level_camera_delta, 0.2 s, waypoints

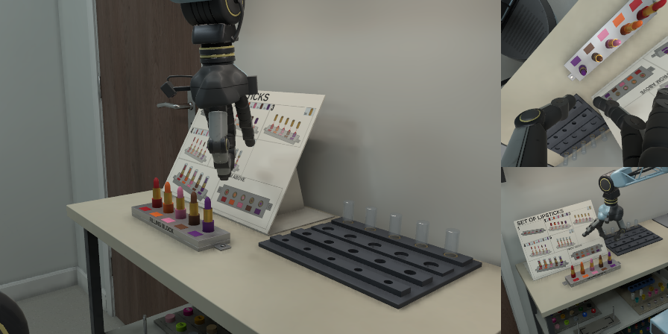R -44 174 863, 7 100 7, 11 -8 99, 30, tips 0 -28 176, 30 123 159, 0 26 178, -30 122 159. Camera 327, 0 21 98, 100 0 0

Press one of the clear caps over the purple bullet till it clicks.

R552497456499481498501t500500500i500502498m500500500r500503497
